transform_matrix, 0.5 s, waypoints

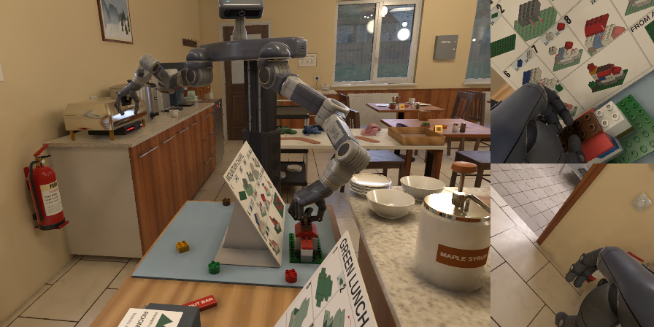R 357 -395 360, 0 0 -100, 72 -69 0, 42, tips 14 18 124, 23 75 125, 6 75 125, -10 40 66, -21 39 60. L 414 540 104, 0 -1 -100, -51 86 -1, 6, tips 18 -31 106, 18 -62 108, 6 -44 74, -10 -40 66, -22 -39 60. Base. Camera 1193 949 548, -75 -60 -29, -62 78 -3
right matrix: 0.694 0.720 -0.002 0.357 0.720 -0.694 0.003 -0.395 0.001 -0.003 -1.000 0.360; gripper: 0.042; thumb: 0.014 0.018 0.124; index: 0.023 0.075 0.125; middle: 0.006 0.075 0.125; ring: -0.010 0.040 0.066; little: -0.021 0.039 0.060
left matrix: -0.859 -0.512 0.004 0.414 -0.512 0.859 -0.006 0.540 0.000 -0.007 -1.000 0.104; gripper: 0.006; thumb: 0.018 -0.031 0.106; index: 0.018 -0.062 0.108; middle: 0.006 -0.044 0.074; ring: -0.010 -0.040 0.066; little: -0.022 -0.039 0.060
base: 0.000 0.000 0.000

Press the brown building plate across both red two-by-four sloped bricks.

right matrix: 0.700 0.714 0.000 0.357 0.714 -0.700 -0.005 -0.395 -0.003 0.003 -1.000 0.360; gripper: 0.043; thumb: 0.014 0.019 0.124; index: 0.023 0.076 0.125
left matrix: -0.859 -0.512 0.004 0.413 -0.512 0.859 -0.006 0.538 0.000 -0.007 -1.000 0.095; gripper: 0.004; thumb: 0.018 -0.032 0.107; index: 0.018 -0.061 0.108; middle: 0.006 -0.044 0.075; little: -0.021 -0.039 0.060
